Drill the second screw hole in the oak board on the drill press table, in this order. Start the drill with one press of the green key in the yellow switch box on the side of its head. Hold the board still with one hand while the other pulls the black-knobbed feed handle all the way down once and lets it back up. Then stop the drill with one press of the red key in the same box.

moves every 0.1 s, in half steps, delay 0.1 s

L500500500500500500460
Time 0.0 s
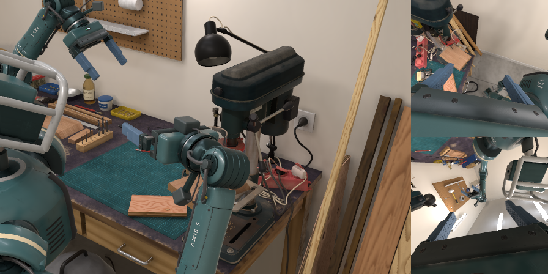C527 R479602464440507580420483442110e489664391 L442609561563573473456504410110e364627593

L509510507498500494460
L527522519493502488460
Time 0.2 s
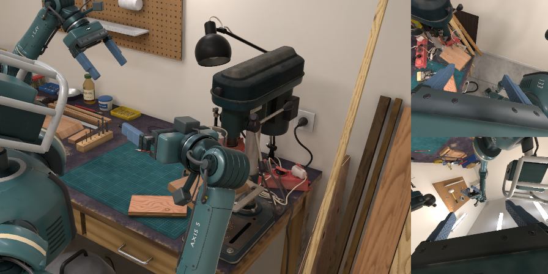C527 R479602463440507580420483442110e489664391 L443610561564572472456505410096e365629594

L548536533487500479460
L564544541483498474460
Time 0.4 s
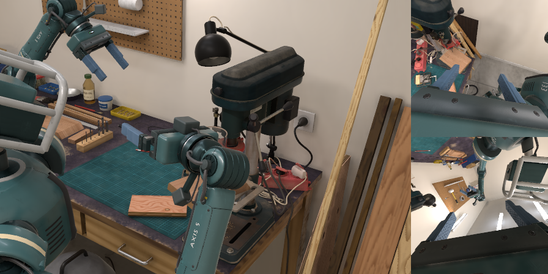C527 R479602464440507580420483442110e489664391 L447613564568566469456504410078e368637598

L574548539480496471460
L576550538478492472460e614654527
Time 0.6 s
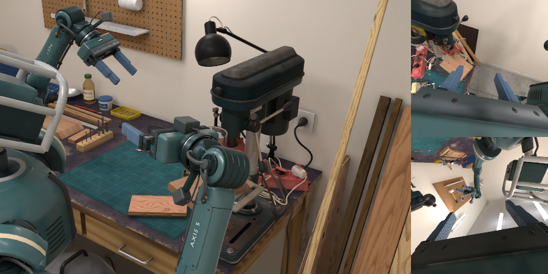C527 R479602464440507580420483442110e489664391 L453617567573559467457502410064e372643601

L574554539475488471460e607654502
L571564547468484470460e587666476
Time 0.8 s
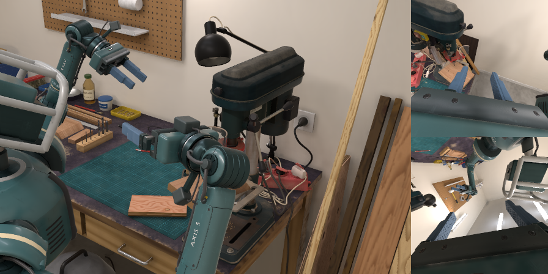C527 R479602464440507580420483442110e489664391 L463624572582545464461498408042e390668604

L566570551465482467460
L565568564465478473467
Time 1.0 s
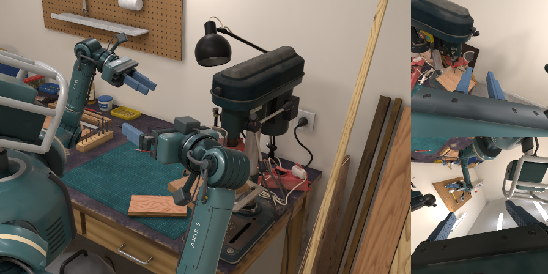C527 R479602464440507580420483442110e489664391 L468629576587534464464492407028e394676602

L568556578467472483500
L569540591475468491500
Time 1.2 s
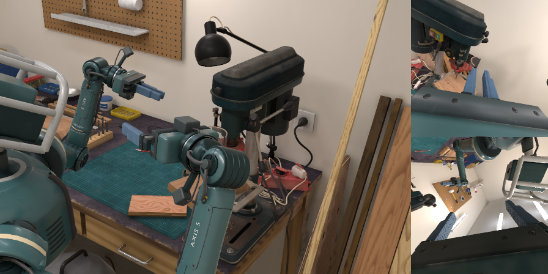C527 R479602464440507580420483442110e490664391 L475636583592522468471484406010e400693596

L572532603481466497500
L566520609492466501500
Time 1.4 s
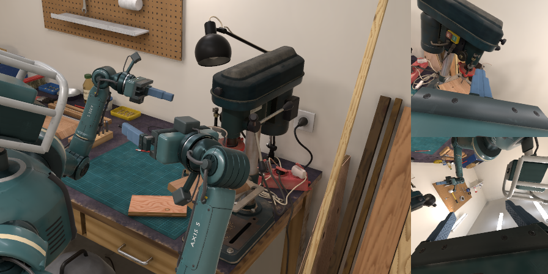C527 R479602464440507580420483442110e490664391 L484641595597517480485475404000e401699592

L556510613499468503500
L553502582512478513500e509450527
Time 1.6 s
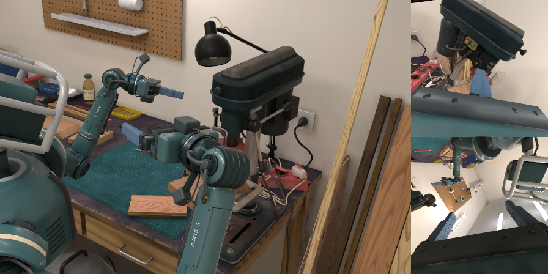C527 R479602464440507580420483442110e490664391 L491643607598518491496474404000e402697593

L558494537526492526500e514418540
L562488505534500536500e519396542
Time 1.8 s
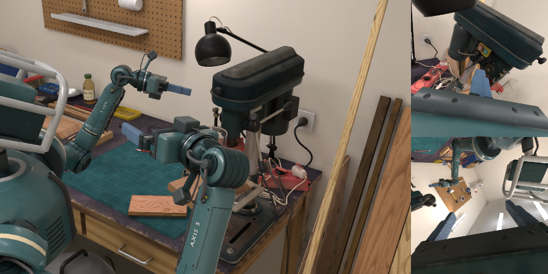C527 R479602464440507580420483442110e489664391 L497643612596527496501481402000e403689597

L553490498537502539500e528396532
L538492502537502539500e539414517
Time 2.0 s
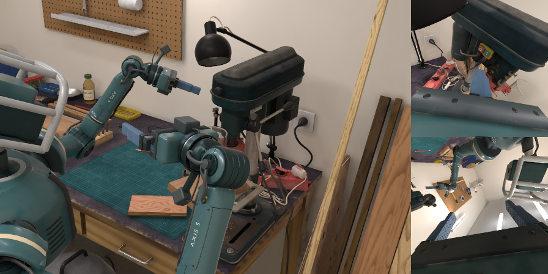C527 R479602464440507580420483442110e489664391 L502642611593537498502491400000e405683599

L522492506532500532500
L507492508525498524500
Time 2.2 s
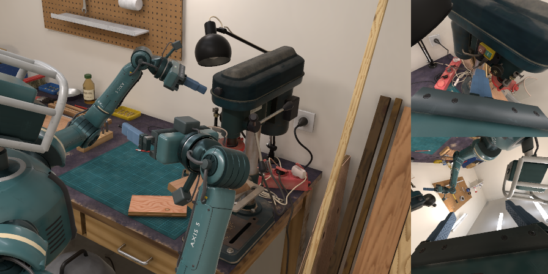C527 R479602464440507580420483442110e489664391 L506641612586551505501507400000e411671601

L500494506517498515500
hold
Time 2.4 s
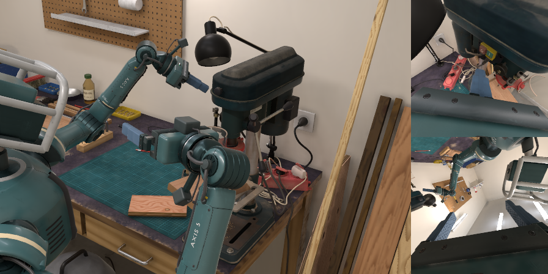C527 R479602464440507580420483442110e489664391 L506640612583555509501514401000e414668601

hold
L516504498
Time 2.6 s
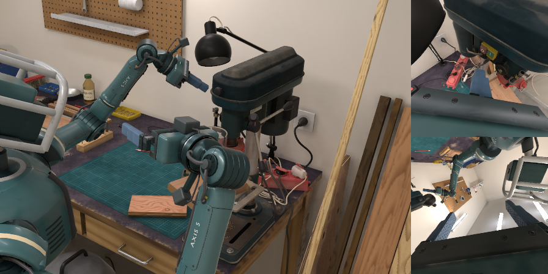C527 R479602464440507580420483442110e489664391 L506640612582556509501515401000e414668601

L536506494
L559512491
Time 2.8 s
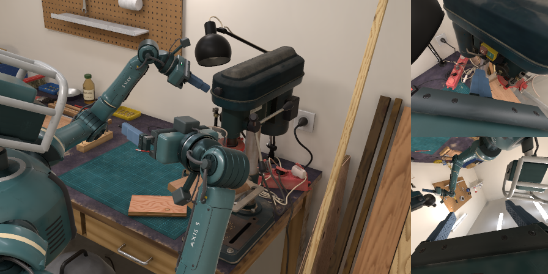C527 R479602464440507580420483442110e489664391 L508641612583556509501515401000e415668601

L567512490
L553508487
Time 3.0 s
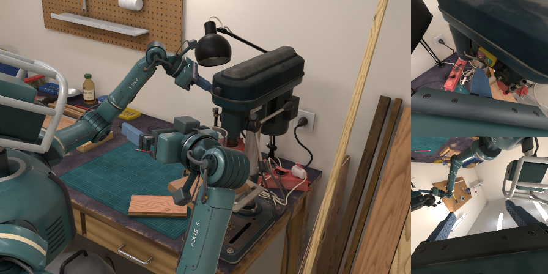C527 R479602464440507580420483442110e489664391 L515642611582556509501515401000e419668599

L531502485
L518500486
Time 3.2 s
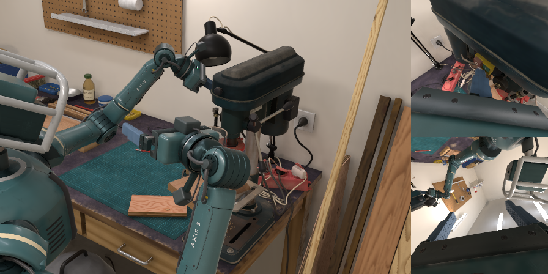C527 R479602464440507580420483442110e489664391 L520643609582556509501515401000e425668597

L514500488
L513500490
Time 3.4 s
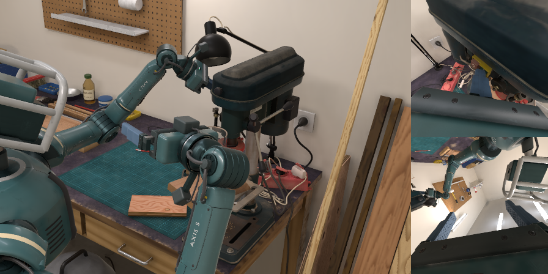C527 R479602464440507580420483442110e489664391 L521643608582556510502515401000e426668597

L506500493
L479498506
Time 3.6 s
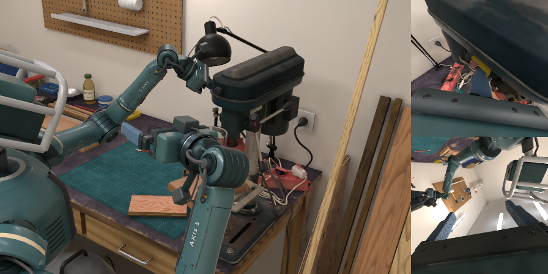C527 R479602464440507580420483442110e489664391 L521643608582556510502515401000e426668596

L455498516
L458498513
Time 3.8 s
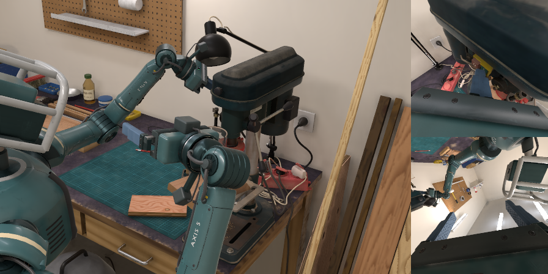C527 R479602464440507580420483442110e489664391 L517642610582556510501515401000e422668598

L479498506
hold
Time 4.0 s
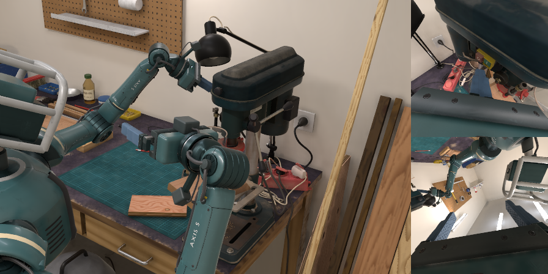C527 R479602464440507580420483442110e489664390 L514642611583555509501515401000e420668599

hold
hold
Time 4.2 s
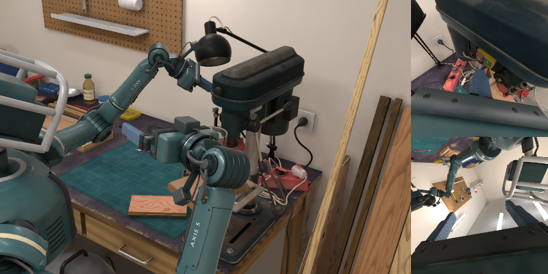C527 R479602464440507580420483442110e489664391 L515642611583556509501515401000e420668599

hold
R503518514501502493460 L485500491500498500540
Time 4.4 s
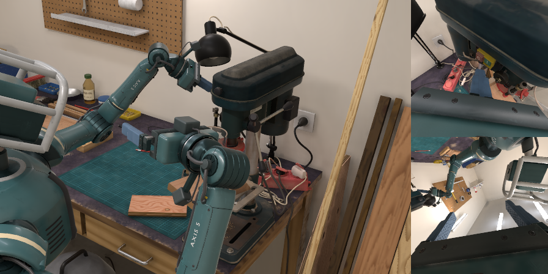C527 R479602464440507580420483442110e489664391 L514642611583556509501515401000e420668599

R507538527504506483460 L468500480500498500540
R507558545507508475460 L449498469501498502540e463510510
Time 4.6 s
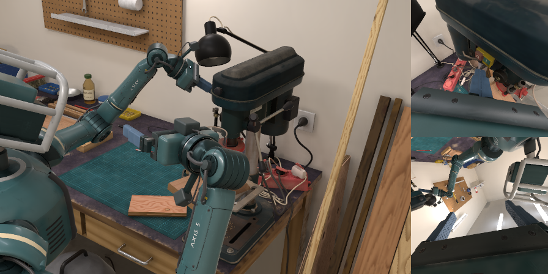C527 R480604465441508581419486443105e489664391 L513642609583556510502515401004e419668599

R508570553509510468460 L437496461501496502540
R513578559508510467466 L434496453501494502535
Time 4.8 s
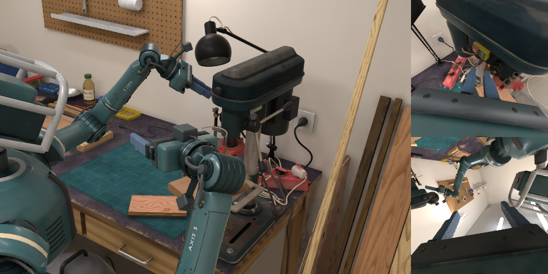C527 R480611470445511583417496445087e489667391 L507642606582556511503515401022e415669600

R513578559508510467500 L439496449503492501500
R511576560510510466500 L449494443503488503500
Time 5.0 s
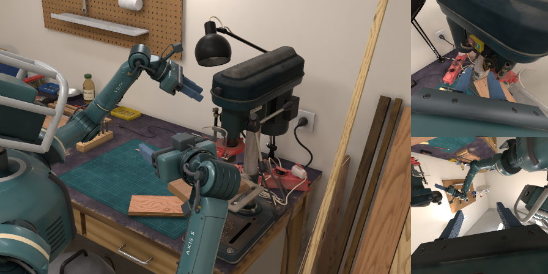C527 R482621478451516586415512449064e489674393 L498641600582556514506516401045e408669602

R512576558510510466500 L461492436503486503500
R514576557508510467500 L476490430504482505500
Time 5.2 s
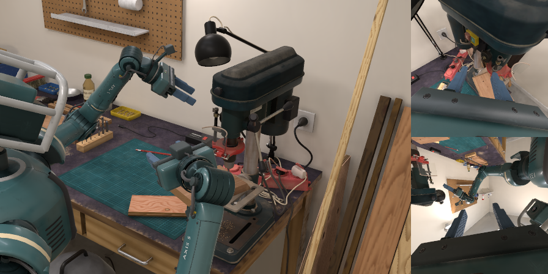C527 R482627483455518587415521452057e488676394 L495641595581556518510517402053e407669603

R514578557508512467500 L485490426504478505500
R512576558508512467500 L494488427506476504500e562464488
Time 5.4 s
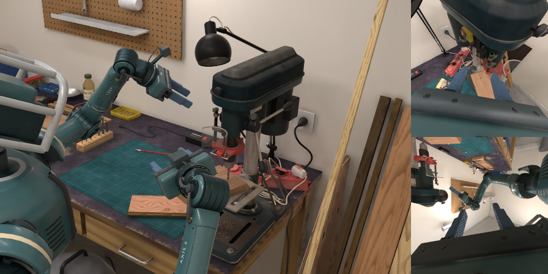C527 R484635489460520590417533456057e487681395 L493639587578557525517519403053e410667602

R512576558508512467500 L499486427506476504500e562446484
R513570553509510468500 L504486434506478504500e561440480
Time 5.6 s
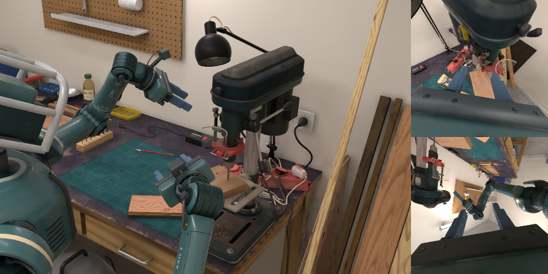C527 R485643495467521592419544461057e486685396 L492638580575557533525521406053e417664601

R511566549507508469500 L508486434505480502500e547428479
R511566549507510469500 L514490438506478504500e530404479
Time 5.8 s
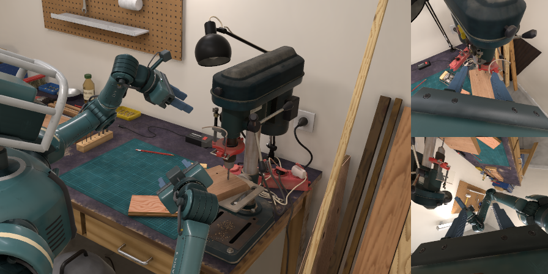C527 R486652502474522594425557466057e483691398 L493636571571557542534524409053e425654598

R513568553509510468500 L521490444504476505500e522390474
R513572553509510468500 L530490451504476505500e527390459
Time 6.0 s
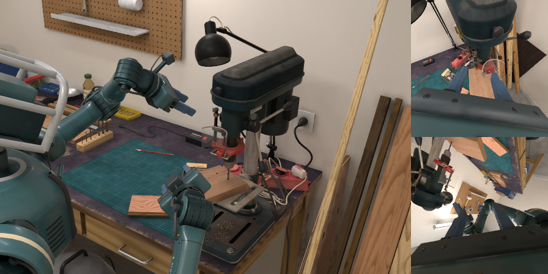C527 R487657506478522595430564469057e483693399 L494635566567557547540526412053e427648597

R514572555509510468500 L540490454506476504500e532400451
R512572558508512467500 L546490458506474504500e538412439
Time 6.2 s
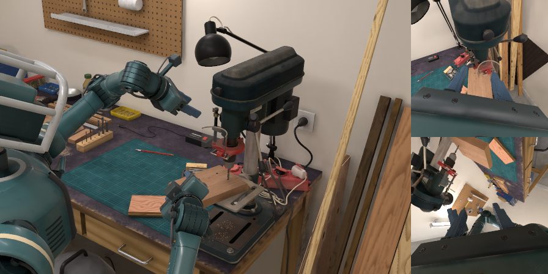C527 R488665512484521597437573474057e480698401 L498634561562557554547529417053e429637593

R512574558508512467500 L549490461506474504500e543422429
R514574555508510467500 L550490463506474504500e544434422
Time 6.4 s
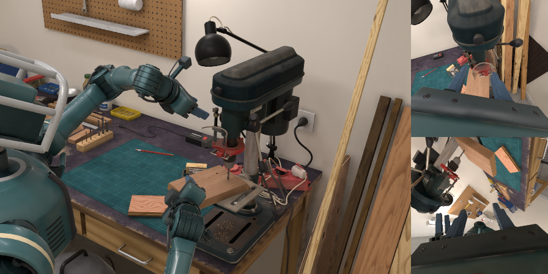C527 R490672518491519598446581479057e478702403 L503633557555556562555531423053e433627586

R514574555510510466500 L552490464508474503500e544442417
R514574557510512466500 L555492465508474503500e544450411
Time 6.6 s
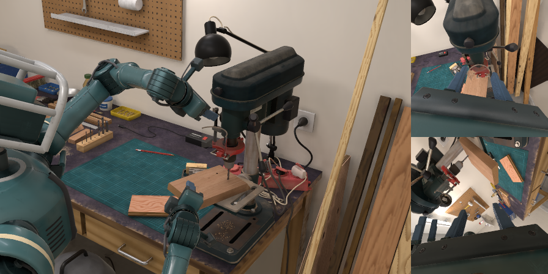C527 R491680524496517599455588483057e475707406 L508632553548555568562534429053e438620578

R512572556508512467500 L559494465506474504500e543458403
R512574558508510467500 L565498469506476504500e542468395
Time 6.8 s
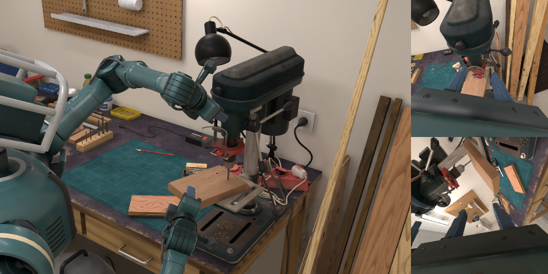C527 R492687530502513599466593489057e472710409 L514631550540554574568537437053e443614569

R514572555508510467500 L573502477506478504500e541482393
R513570553509510468500 L572506486506480504500e540494396
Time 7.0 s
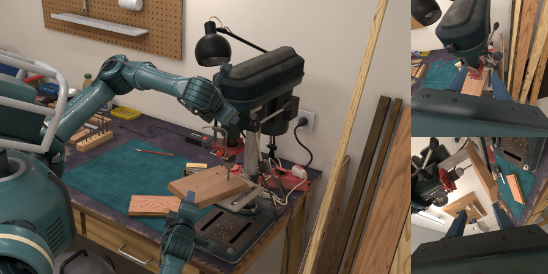C527 R494697537508508599480598493057e468715414 L522630546530552580574540446053e449610552

R511562548508510471500 L565508491505484502500e537506403
R509550537506508478500 L554508495503488501500e531516421
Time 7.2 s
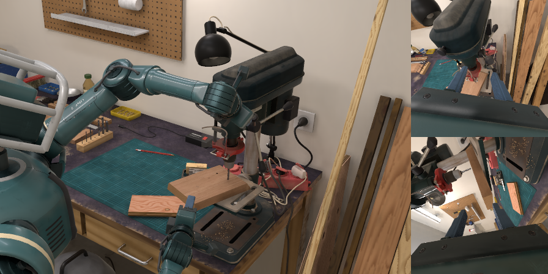C527 R494702541511505599489599496057e467715416 L528631546525551582577541451053e452610546

R507540529506506483500 L544506497503492501500e529528439
R507522519504504488500 L528506500e521522466
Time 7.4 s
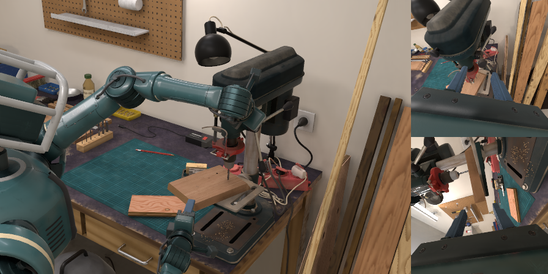C527 R495707545514501599496600499057e466716418 L533631545521550584579541455053e455611537

R503512507 L513506499500500500500
L503502501500500500500
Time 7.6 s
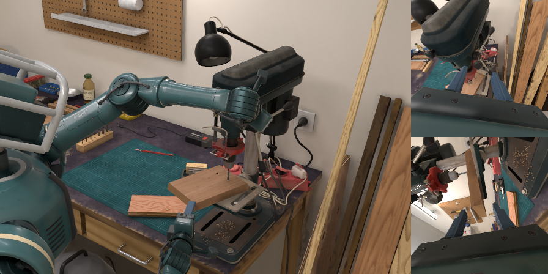C527 R496709547515500599500600500057e468714419 L535631545520550584579542456053e457614533

R500500500 L500500500
hold
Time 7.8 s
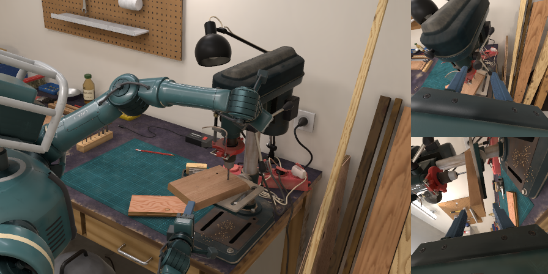C527 R495709547515500599500600500057e468714419 L535631545520550584579542456053e458614532

hold
hold
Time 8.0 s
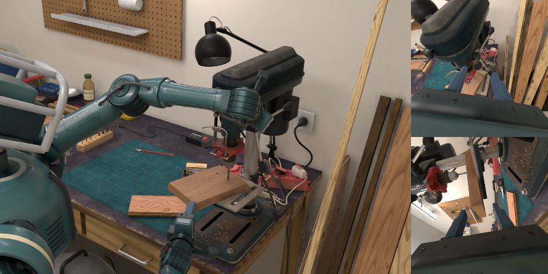C527 R496709547515500599500600500057e468714420 L536631545520550584579542456053e458614532

hold
hold
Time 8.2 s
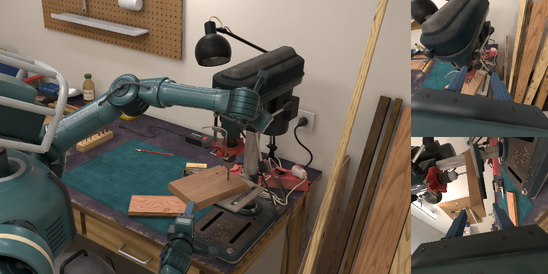C527 R495709547515500599500600500057e468714420 L535631545520550584579542456053e458614532

hold
hold
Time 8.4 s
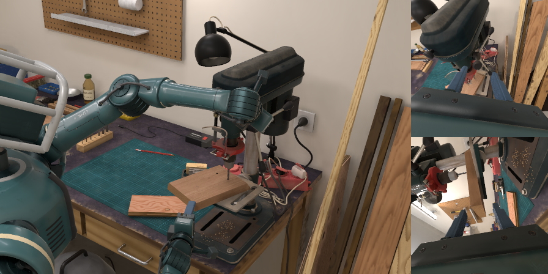C527 R496709547515500599500600500057e468714420 L536631545520550584579542456053e458614532

hold
hold
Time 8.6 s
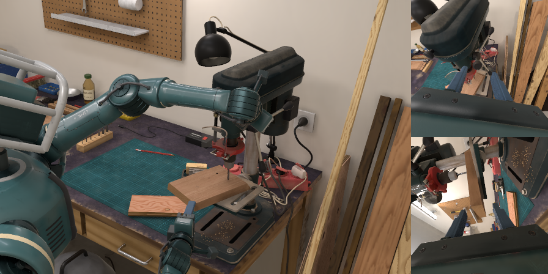C527 R495709547515500599500600500057e468714420 L536631545520550584579542456053e458614532

hold
hold
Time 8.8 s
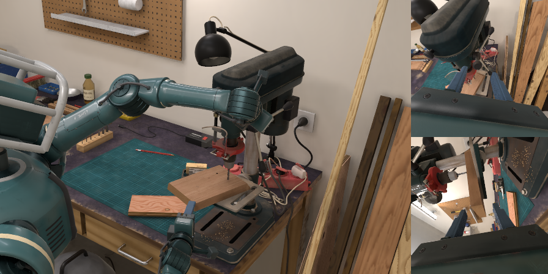C527 R496709547515500599500600500057e468714420 L536631545520550584579542456053e458614532

hold
hold
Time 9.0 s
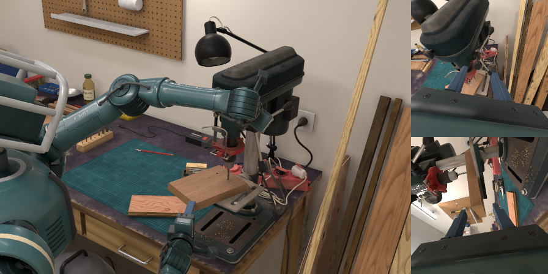C527 R495709547515500599500600500057e468714420 L536631545520550584579542456053e458614532

hold
hold
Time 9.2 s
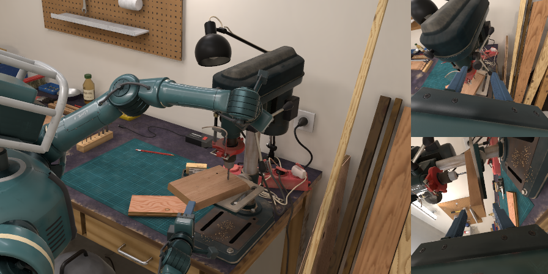C527 R495709547515500599500600500057e468714420 L536631545520550584579542456053e458614532

hold
hold
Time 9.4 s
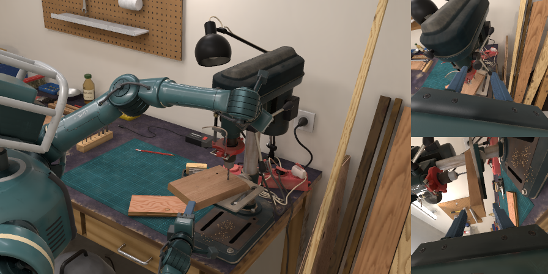C527 R495709547515500599500600500057e468714420 L536631545520550584579542456053e458614532

hold
hold
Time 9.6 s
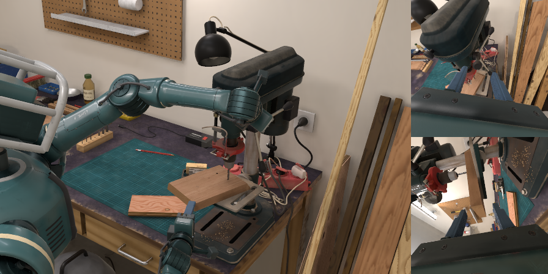C527 R496709547515500599500600500057e468714420 L536631545520550584579542456053e458614532

R502498521 L504508516
R503496546 L506516532
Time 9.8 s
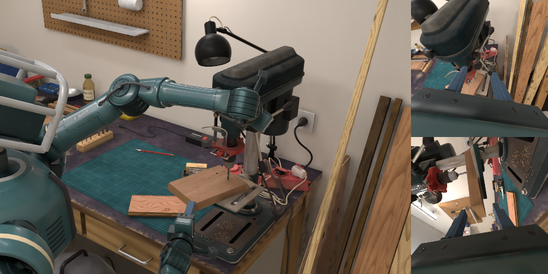C527 R496709547515500599500600500057e468714420 L536631545520550584579542456053e458614532

R505494567 L509522548
R507496571 L510524552
